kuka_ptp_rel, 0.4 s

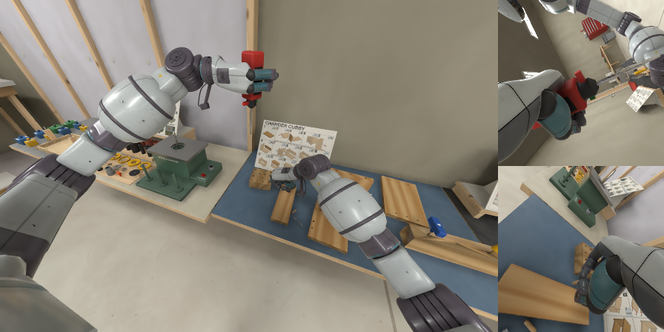R joints 70 17 -50 88 -129 66 147, 786 95 864, 28 -4 -96, 23 97 3, 0, tips 24 46 134, 27 68 136, 9 56 79. L joints 80 58 -33 108 -37 49 46, 698 150 1351, 70 -71 -4, 70 70 -11, 0, tips 13 -55 141, 27 -38 131, 8 -43 97. Torso joints 473. Base. Head 22 38. Camera 201 32 1446, 73 29 -62, 37 -93 0

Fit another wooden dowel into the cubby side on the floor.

R: PTP_REL {A1 -5.88, A2 9.69, A3 3.37, A4 11.48, A5 -2.13, A6 0.31, A7 7.08}
R: SET_index({index_x 0.6, index_y -1.0, index_z -0.1})
L: PTP_REL {A1 -0.06, A2 0.03, A3 0.08, A4 -0.07, A5 0.10, A6 0.08, A7 -0.09}
